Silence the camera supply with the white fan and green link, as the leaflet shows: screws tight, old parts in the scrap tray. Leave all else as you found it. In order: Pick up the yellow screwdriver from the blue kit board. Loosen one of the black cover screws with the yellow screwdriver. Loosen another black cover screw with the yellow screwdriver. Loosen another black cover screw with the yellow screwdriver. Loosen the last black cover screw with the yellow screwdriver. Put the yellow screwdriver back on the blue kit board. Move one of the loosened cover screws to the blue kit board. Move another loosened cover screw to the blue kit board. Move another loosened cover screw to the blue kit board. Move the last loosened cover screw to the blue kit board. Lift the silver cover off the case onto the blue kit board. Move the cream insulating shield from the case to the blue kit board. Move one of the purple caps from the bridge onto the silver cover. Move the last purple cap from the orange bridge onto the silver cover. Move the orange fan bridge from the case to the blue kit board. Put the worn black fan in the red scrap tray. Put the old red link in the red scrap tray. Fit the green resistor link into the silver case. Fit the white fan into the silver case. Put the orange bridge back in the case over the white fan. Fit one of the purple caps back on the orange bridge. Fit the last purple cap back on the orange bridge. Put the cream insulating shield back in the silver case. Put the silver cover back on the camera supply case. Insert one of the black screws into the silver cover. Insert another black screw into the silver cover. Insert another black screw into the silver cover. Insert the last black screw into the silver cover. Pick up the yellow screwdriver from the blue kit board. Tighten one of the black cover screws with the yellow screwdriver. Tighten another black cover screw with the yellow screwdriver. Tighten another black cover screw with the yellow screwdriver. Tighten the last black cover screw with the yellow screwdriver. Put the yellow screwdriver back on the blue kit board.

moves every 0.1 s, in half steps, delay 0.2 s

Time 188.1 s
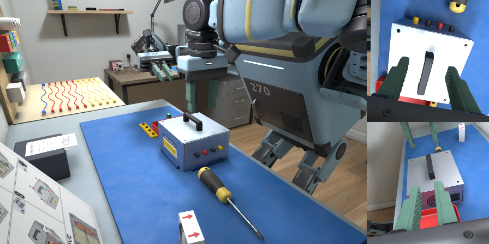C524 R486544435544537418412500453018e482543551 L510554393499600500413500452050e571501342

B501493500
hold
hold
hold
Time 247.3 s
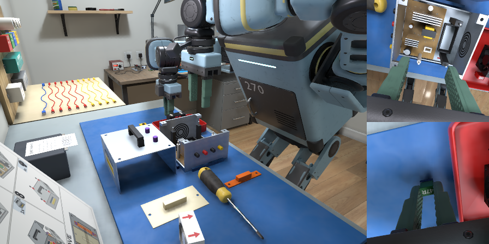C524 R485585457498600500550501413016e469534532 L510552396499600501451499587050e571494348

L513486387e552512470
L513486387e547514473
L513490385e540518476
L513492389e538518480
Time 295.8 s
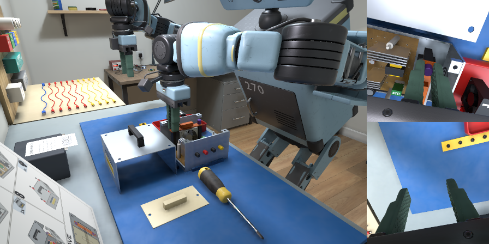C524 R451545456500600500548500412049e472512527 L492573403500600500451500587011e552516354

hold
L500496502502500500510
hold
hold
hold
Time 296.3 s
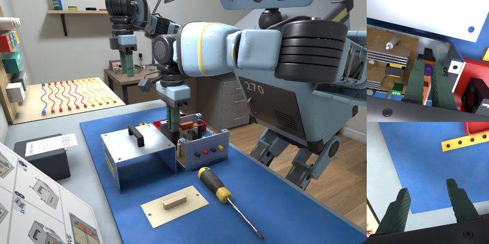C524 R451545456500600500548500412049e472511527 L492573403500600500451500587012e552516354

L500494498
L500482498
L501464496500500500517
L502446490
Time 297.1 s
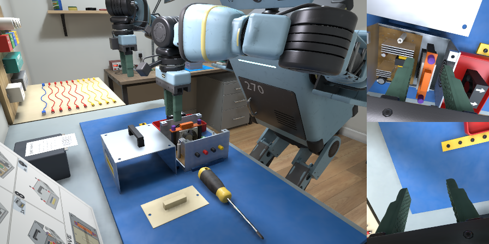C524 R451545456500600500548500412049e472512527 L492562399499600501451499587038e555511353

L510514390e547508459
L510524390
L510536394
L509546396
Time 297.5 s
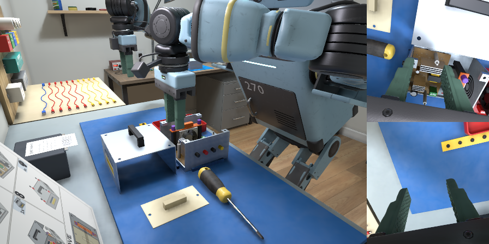C524 R451545456500600500548500412049e472512527 L494560378499600501451499587038e564512345

L507552410
L506556430
L503552456
L502538478
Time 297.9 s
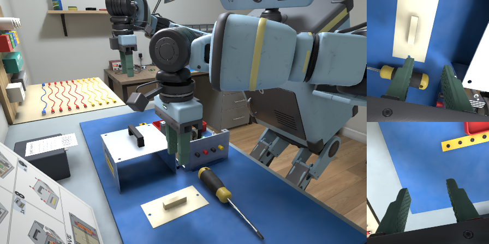C524 R451545456500600500548500412049e472512527 L496570355499600501451499587038e572519338

L501522492
hold
L500502502
hold
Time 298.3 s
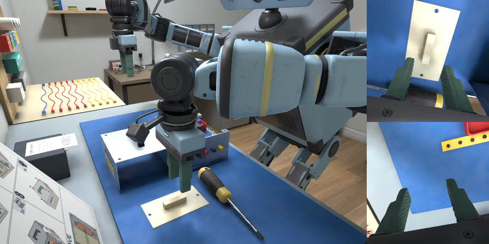C524 R451545456500600500548500412049e472512527 L497578349500600501451499587038e574523336

hold
L491508494
L482516489500498500500
L476532484
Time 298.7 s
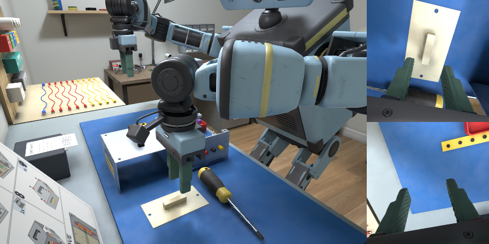C524 R451545456500600500548500412049e472512527 L497579349499600500451499587038e574523336

L475542482500498500500
L484542489
L494530497
L500516500
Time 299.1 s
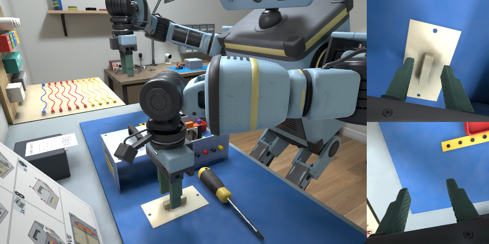C524 R451545456500600500548500412049e472512527 L492586345500600501450499586038e569527338

hold
hold
L500500500500500500462
hold
hold
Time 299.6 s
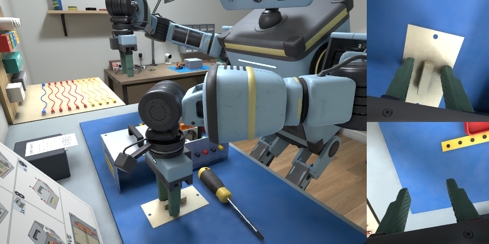C524 R451545456500600500548500412049e472512527 L491589345500600500450499586038e569529338

hold
hold
hold
hold
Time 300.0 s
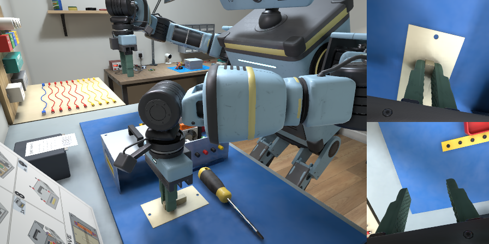C524 R451545456500600500548500412049e472512527 L491589345500600500450500586011e569529338

hold
L500490500
L500476502e504482501
L503454507e504470501
L506440513
L512434526
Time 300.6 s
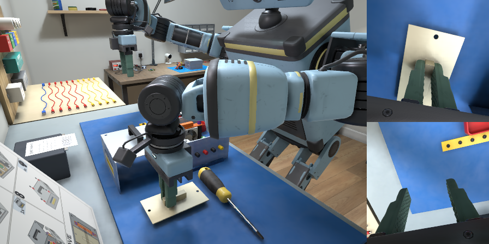C524 R451545456500600500548500412049e472512527 L491585345499600500450499586011e569527338

L519434544
L526438561
L532440576
L536448585
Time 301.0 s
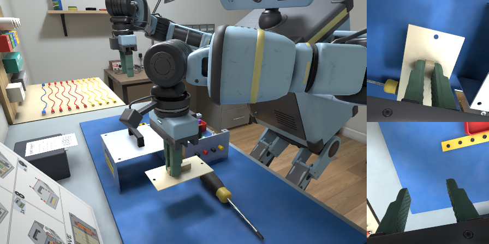C524 R451545456500600500548500412049e472512527 L495571353499600500450499587011e571520338

L537458591500502500500
L539468594e501470508
L541476596e494470513
L540490598
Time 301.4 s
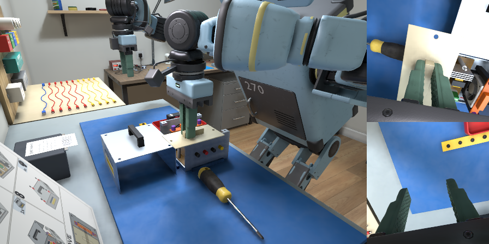C524 R451545456500600500548500412049e472512527 L503560372499600500451500587011e573514339

L537504593
L530522576
L522538552502502498500
L509538528
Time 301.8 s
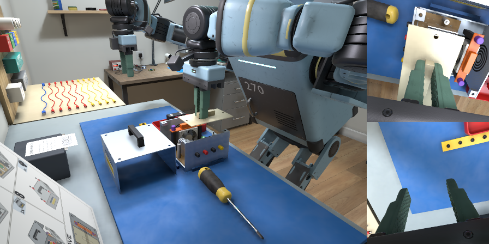C524 R451545456500600500548500412049e472512527 L511559393499600500451500587011e570509342

L503528509
L502514502500500500500
L500504500
hold
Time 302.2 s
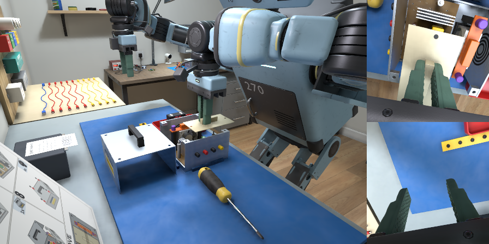C524 R451545456500600500548500412049e472512527 L513566398500600501451499587011e567512343

hold
L491500494
L480502488e495494505
L466504482e491498507
L457506479
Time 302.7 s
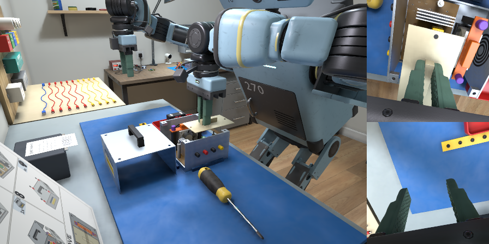C524 R451545456500600500548500412049e472512527 L512567398500600500451499587011e567512343

L470522483
L487534492
L496534497
L500528500
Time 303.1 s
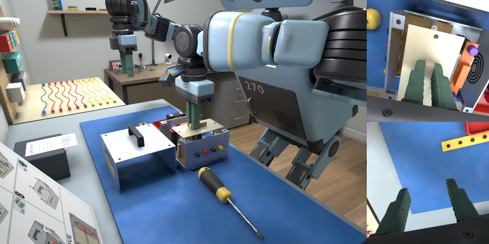C524 R451545456500600500548500412049e472511527 L505569394500600501451500587011e564514344

L500520502
L500516500500498500500
L500510500
L500504500
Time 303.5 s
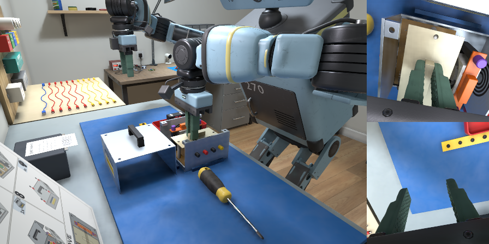C524 R451545456500600500548500412049e472511527 L505575394500600500451500587011e564517344

hold
hold
L500504500500500500521
hold
hold
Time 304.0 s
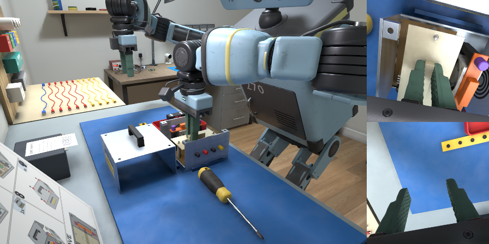C524 R451545456500600500548500412049e472511527 L505576394500600500451500587011e564517343

hold
L500494500
L500482500
L500460500500500500514
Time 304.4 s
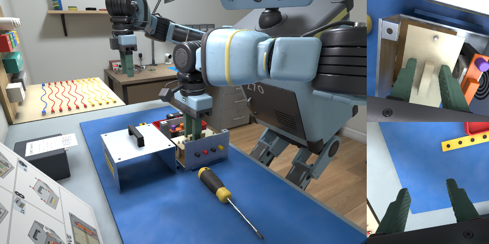C524 R451545456500600500548500412049e472511527 L505577394500600500451500587032e564518343

L500440498500498500500
L493438495500490500500e503466509
L481448491500474500500e498468512
L470462485500460500500e491476515
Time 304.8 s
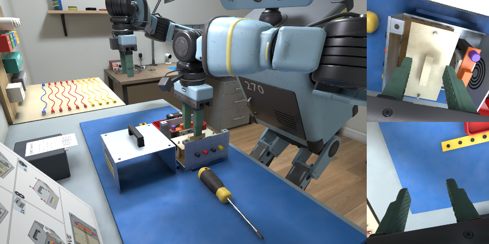C524 R451545456500600500548500412049e472511527 L505568394499600500450499587046e564514344

L463472482500452500500
L461480479500448500500
L461484479500446500500
L461488479500444500500
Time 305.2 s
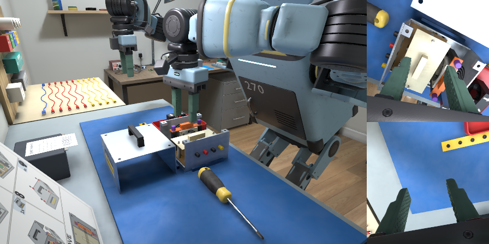C524 R451545456500600500548500412049e472511527 L499559391500600500428499570046e563509347

L459490479500444500500
L459492479500446500500
L461494479500446500500
L461494479498446502500e482490523
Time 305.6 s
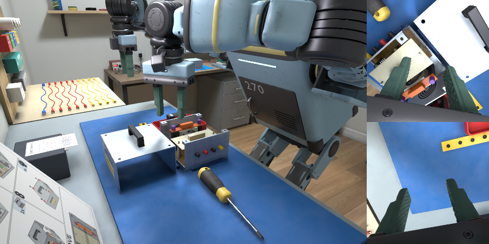C524 R451545456500600500548500412049e472511527 L490556386500600501406500534046e559507351

L461496479498446502500e479488527
L461496481500448500500e477498527
L461498481500448500500
L466498482500454500500
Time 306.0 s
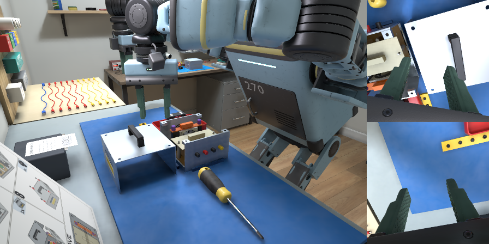C524 R451545456500600500548500412049e472512527 L481555381500600500400500492046e554506356

L474500485500462500500
L479500490500474502500
L487500494498484502500
L493500495498490500500
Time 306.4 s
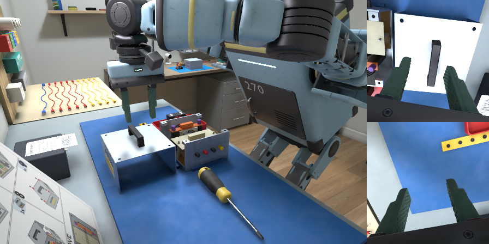C524 R451545456500600500548500412049e472511527 L474554378500600501409500458046e549507362

L498500498500496500500
L500500500
hold
hold
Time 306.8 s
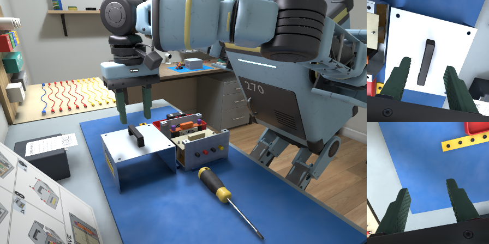C524 R451545456500600500548500412049e472511527 L472554377500600500413500450046e548507363

L500512502
L498526502
L498542500
L500550502
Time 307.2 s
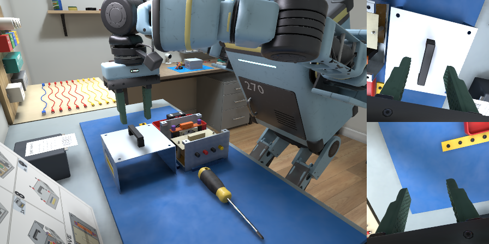C524 R451545456500600500548500412049e472511527 L472555377499600500413500451046e548508363

L500544500
L500532500
hold
L500504500
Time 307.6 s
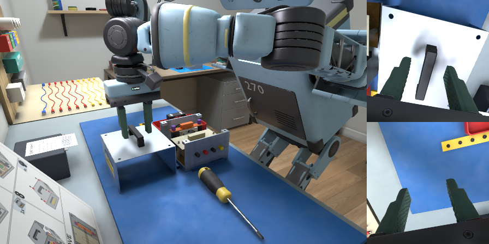C524 R451545456500600500548500412049e472511527 L472565377499600500413500451046e548512361

hold
L500500500500500500460
L500500500500500500460
L500500502500500500460
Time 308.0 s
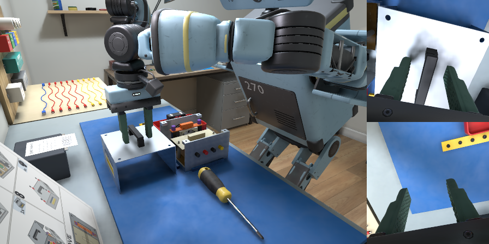C524 R451545456500600500548500412049e472511527 L472567377499600500413500451046e548513361

hold
hold
L500500500
hold
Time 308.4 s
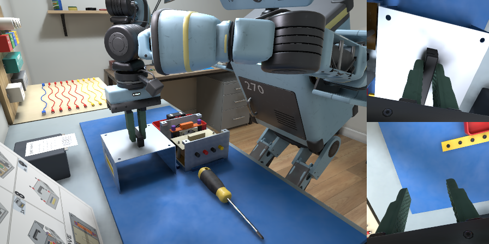C524 R451545456500600500548500412049e472511527 L472567377499600500413500451013e548513361

hold
L500486500
L500470500
L502444502
L506422503
L513412506
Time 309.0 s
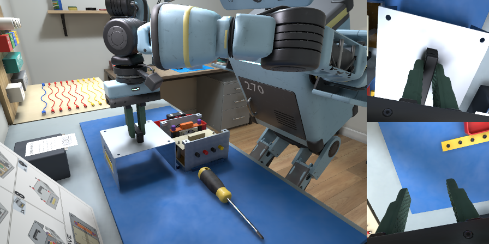C524 R451545456500600500548500412049e472511527 L472563377500600500413500451013e548512361

L521412510
L534414516e526448500
L550414527
L571426538
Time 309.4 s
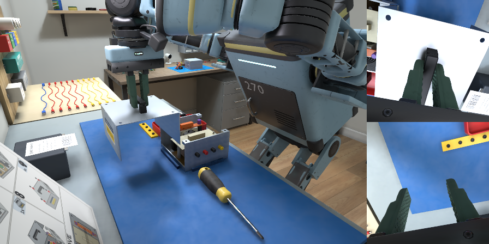C524 R451545456500600500548500412049e472511527 L475544379499600500413500451013e550504363

L587446547
L597480551
L595514552
L576544541e538502466
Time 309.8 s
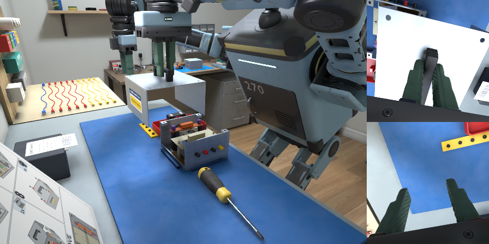C524 R451545456500600500548500412049e472512527 L492530388499600500413499451013e560493359

L552560529e525510474
L528554517e509514483
L509536508
L502516502500502500500
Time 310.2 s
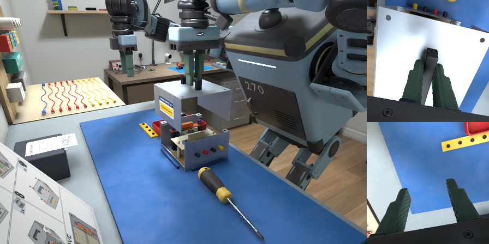C524 R451545456500600500548500412049e472512527 L507540396499600500413499451013e569493351

hold
L500498500
hold
L500500500
L500508502
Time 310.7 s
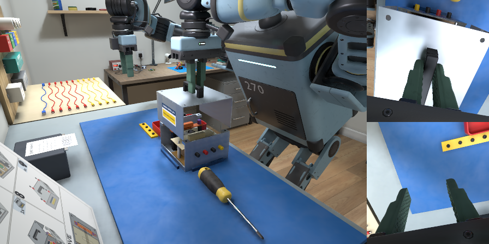C524 R451545456500600500548500412049e472512527 L507544396500600500413500451013e569495350

L502520502
L502532502
L500542500
L498548500
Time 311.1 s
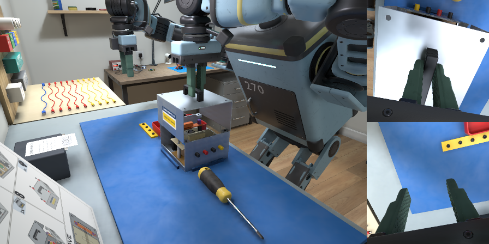C524 R451545456500600500548500412049e472512527 L507547397500600500413500451013e568496349

L498546500
L500544500
L500542502e497514495
L500536500e496510497
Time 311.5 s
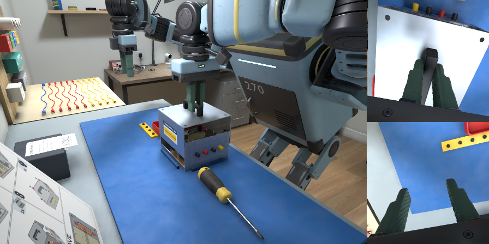C524 R451545456500600500548500412049e472512527 L507558397500600500413500451013e567500348

L500526500e496510497
L500520500e498508498
L498516500
hold
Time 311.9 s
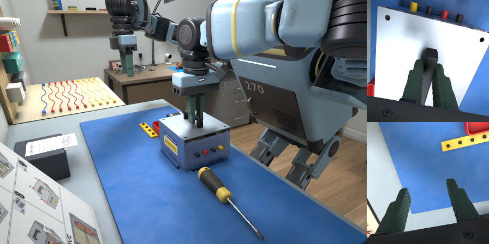C524 R451545456500600500548500412049e472511527 L507565397500600500413500451013e566503347

L500512500
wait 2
L500504500
L500494500
L500484500
L500476500
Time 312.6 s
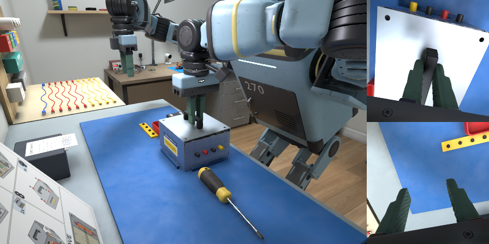C524 R452545456500600500548500412049e472512527 L507565397499600500413500451013e566504347

hold
hold
L500498500
hold
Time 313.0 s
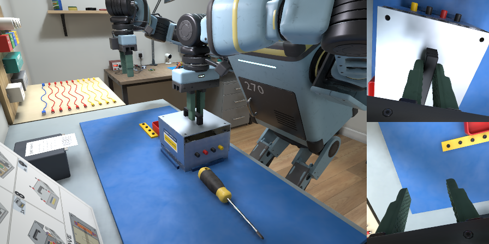C524 R451545456500600500548500412049e472512527 L507562397500600500413499451013e566502347

hold
L498502500500500502500
L498508500
L498514500
L498516500500502502500
L498516500
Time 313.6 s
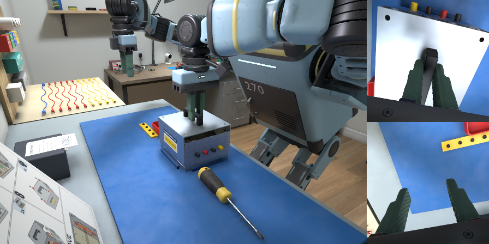C524 R452545456500600500548500412049e472512527 L507563397499600500413499451013e566503347

L498514500
hold
hold
L498504500
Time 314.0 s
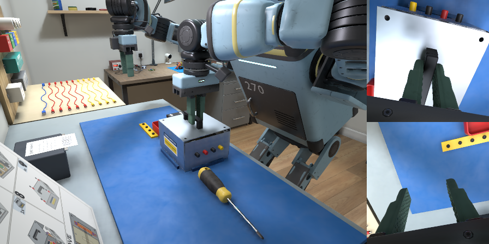C524 R452545456500600500548500412049e472512527 L507565397499600500413499451013e566504347

L498494500
L498484500
L498476500
L498482500500500502500
hold
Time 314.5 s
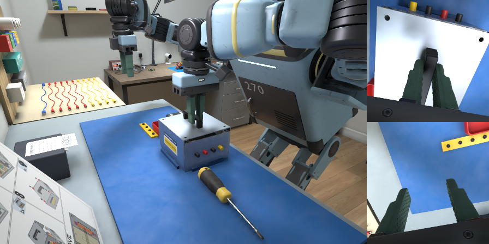C524 R451545456500600500548500412049e472512527 L507564397499600500413499452013e566503347

hold
L498502498
L498508498500500502500
L498516498e500500500
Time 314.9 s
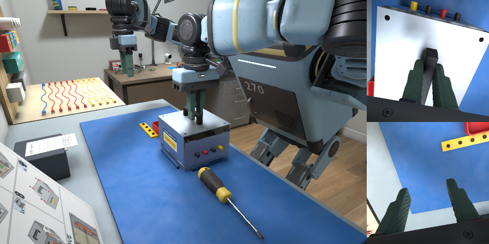C524 R451545456500600500548500412049e472512527 L507562397499600500413498451013e566503347

L498518498
L496516499
L496512499
L496514499
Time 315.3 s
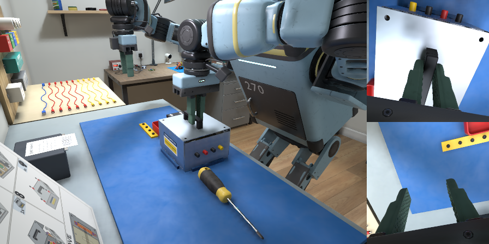C524 R452545456500600500548500412049e472512527 L507565396498600500413498451013e566503347

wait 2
L498504498
L498494498
L498484498
L496476499
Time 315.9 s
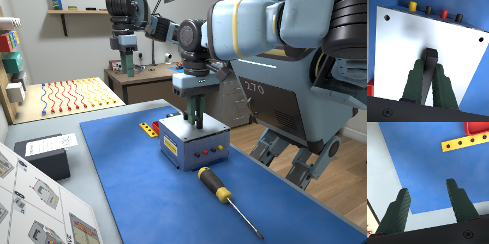C524 R452545456500600500548500412049e472512527 L507565396498600500413498451013e566503347

L498482500500500502500
hold
hold
hold
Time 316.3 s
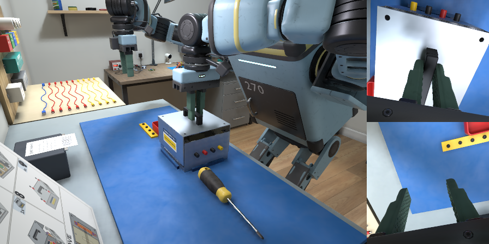C524 R451545456500600500548500412049e472512527 L507562396498600499413498452013e567502347

L498504498
L497510495
L497516495
L496518497
L496518497
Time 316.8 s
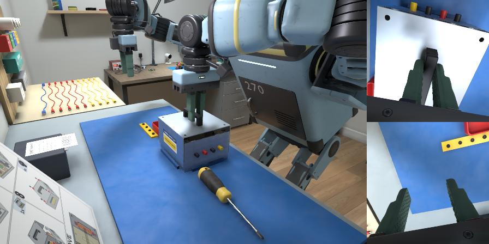C524 R452545456500600500548500412049e472512527 L507563396498600500413498452013e567503346

L496516497
hold
L496506497
hold
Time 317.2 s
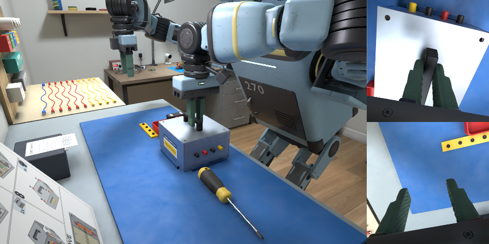C524 R452545456500600500548500412049e472512527 L507567396498600500413498452013e566505346

hold
L496498497
L496490497
L496482497
L496480497
L498486500
